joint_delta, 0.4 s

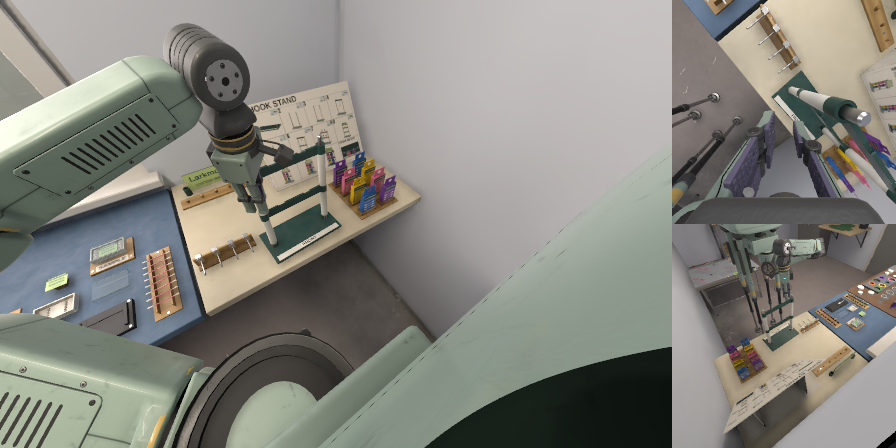R joints -52 107 61 124 67 100 49, 588 -93 261, 14 -2 -99, 79 -60 13, 23. Torso joints 617. Base. Camera 219 -42 591, 53 -35 -77, -56 -83 0

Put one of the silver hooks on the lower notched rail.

R454443539582600483662500
